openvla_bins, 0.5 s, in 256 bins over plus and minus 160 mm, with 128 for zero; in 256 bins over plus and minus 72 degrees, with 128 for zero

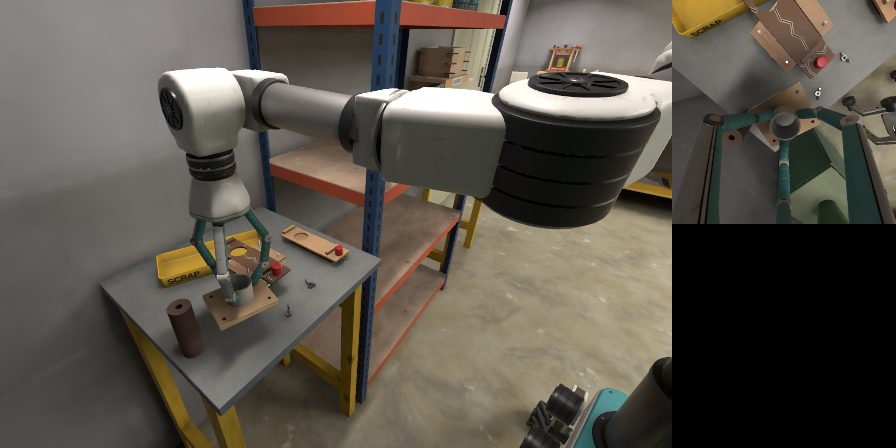R -166 104 536, -1 86 52, 93 20 -32, 39, tips 0 -24 199, 23 13 199, -24 14 199. Base. Camera 476, 0 -86 -51

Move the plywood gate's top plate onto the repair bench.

128 161 148 128 128 128 35 128 128 128 127 129 128 128 128 128 128 128 128
